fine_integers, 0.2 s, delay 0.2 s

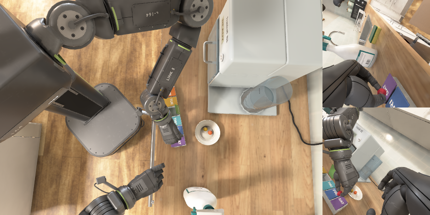R 446 119 182, 7 47 -88, 15 87 47, 25, tips 13 13 90, 13 66 91, 5 37 62, -8 33 55, -18 33 50. L 415 244 62, 33 30 -90, -82 55 -11, 2, tips 13 -29 104, 13 -51 105, 5 -37 56, -8 -35 50, -18 -34 45. Camera 395 183 906, -11 11 -99, 67 74 1
44618,11932,18179,2627,30025,7525,2539,1336,1314,9045,1319,6551,9134,526,3675,6197,-847,3342,5509,-1806,3280,5034,41467,24357,6226,-12961,23573,1527,249,1298,-2895,10443,1322,-5120,10519,522,-3688,5580,-793,-3487,5008,-1761,-3376,4548

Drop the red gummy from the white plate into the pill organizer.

44630,11949,18179,2629,30014,7518,2534,1300,1262,9074,1296,6536,9127,525,3672,6189,-854,3354,5557,-1774,3264,5083,36465,26831,5559,-8750,23694,1962,0,1278,-3471,10261,1386,-4580,10329,514,-3685,5565,-804,-3456,5011,-1730,-3377,4543
